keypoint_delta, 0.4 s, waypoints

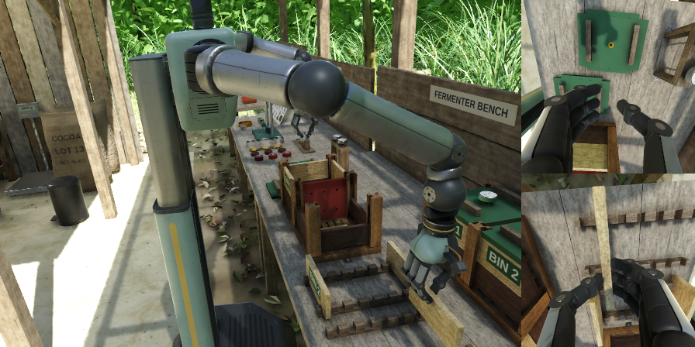R 320 568 657, -5 100 -1, -99 -5 -16, 8, tips 0 -14 144, 23 11 146, 0 11 147, -23 11 146. L 159 471 1609, 0 100 1, 99 0 16, 24, tips 0 22 145, 23 -20 147, 0 -20 147, -23 -20 147. Base. Camera 690, -3 38 93, 100 8 0

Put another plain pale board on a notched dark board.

R496416543493500497508501499t500530482i500483492m500483493r500485494 L500500500495500500504500501t500500500i500499500m500499500r500499500 B500500500
